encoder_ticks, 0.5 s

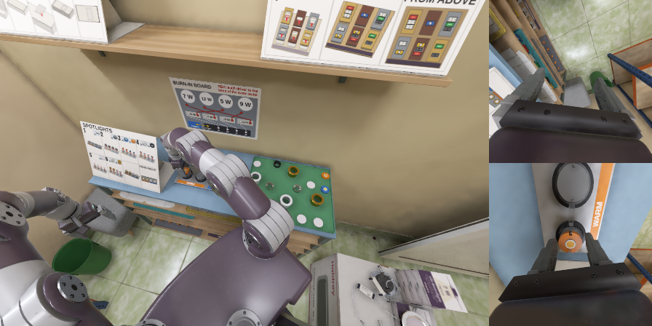R joints -2 65 17 45 0 52 -45, 602 -168 56, -1 0 -100, -74 68 0, 55. L joints 5 51 2 86 0 41 -5, 536 229 130, 0 0 -100, 0 100 0, 94. Torso joints 745. Base. Head -42 53. Camera -1 -50 813, 45 -41 -80, -67 -74 0
2022,2792,2247,2560,2046,2644,1536,55,2103,2630,2068,3027,2047,2515,1993,94,745,0,0,2048,1567,2648

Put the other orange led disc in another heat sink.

2035,2721,2276,2618,2046,2628,1523,55,2103,2629,2068,3027,2047,2515,1994,94,745,0,0,2048,1569,2648
